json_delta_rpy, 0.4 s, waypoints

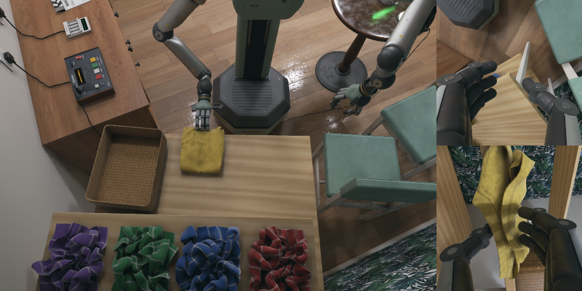R 546 -276 740, 100 0 1, -1 0 100, 32, tips 0 -29 145, 23 21 147, 0 21 147, -23 21 146. L 515 307 901, -5 -25 -97, 64 73 -23, 36, tips 0 28 145, 23 -26 146, 0 -26 147, -23 -26 146. Base. Camera 1138 -161 2008, -38 -3 -93, -2 100 -3

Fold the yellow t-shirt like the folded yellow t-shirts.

{"right": {"position": {"x": -0.3, "y": -0.2, "z": 5.3}, "rotation": {"roll": 0.0, "pitch": 0.1, "yaw": 0.0}, "grip": 0.14, "thumb": {"thumb_x": 0.0, "thumb_y": 7.7, "thumb_z": 0.0}, "index": {"index_x": 0.0, "index_y": -7.8, "index_z": 0.0}, "middle": {"middle_x": 0.0, "middle_y": -7.8, "middle_z": 0.0}, "ring": {"ring_x": 0.0, "ring_y": -7.8, "ring_z": 0.0}}, "left": {"grip": 0.29, "thumb": {"thumb_x": 0.0, "thumb_y": 0.8, "thumb_z": 0.3}, "index": {"index_x": 0.0, "index_y": -0.2, "index_z": 0.0}, "middle": {"middle_x": 0.0, "middle_y": -0.5, "middle_z": -0.2}, "ring": {"ring_x": 0.0, "ring_y": 0.3, "ring_z": 0.1}}, "base": {"forward": 0.1, "left": -0.1, "turn_left": 0.0}}
